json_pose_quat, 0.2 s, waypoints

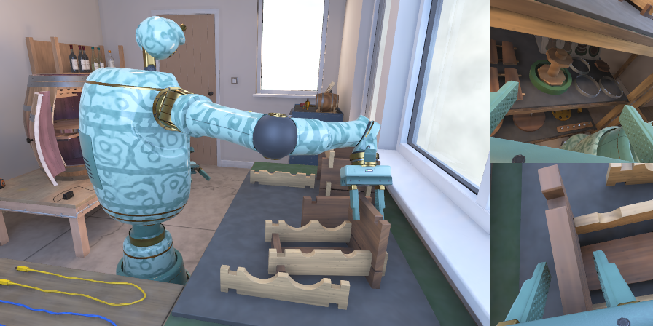R 357 -635 149, -27 -39 -88, -82 57 0, 47. L 314 202 -10, 21 -91 -36, -93 -30 20, 110. Base. Camera -269 -1002 487, 55 78 -30, 82 -57 1
{"right": {"position": [0.357, -0.635, 0.149], "rotation": [0.215, 0.448, -0.860, 0.114], "gripper": 0.047}, "left": {"position": [0.314, 0.202, -0.010], "rotation": [0.398, 0.697, -0.439, 0.404], "gripper": 0.110}, "base": [0.000, 0.000, 0.000]}

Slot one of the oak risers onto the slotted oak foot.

{"right": {"position": [0.356, -0.635, 0.150], "rotation": [0.215, 0.447, -0.861, 0.113], "gripper": 0.056}, "left": {"position": [0.315, 0.202, -0.010]}, "base": [0.000, 0.000, 0.001]}
